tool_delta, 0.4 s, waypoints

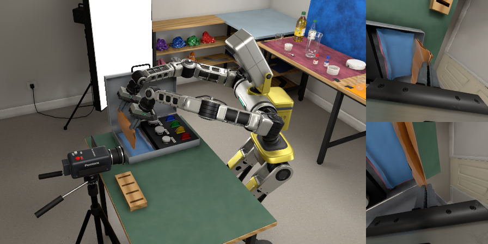R -297 948 1580, -49 87 -5, -79 -47 -39, 4. L -216 947 1418, -49 87 -5, -79 -46 -39, 3. Base. Camera 1130, 2 54 84, 100 -3 0

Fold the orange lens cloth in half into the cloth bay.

R500500500500500500503 L500500500500500500503 B500500500
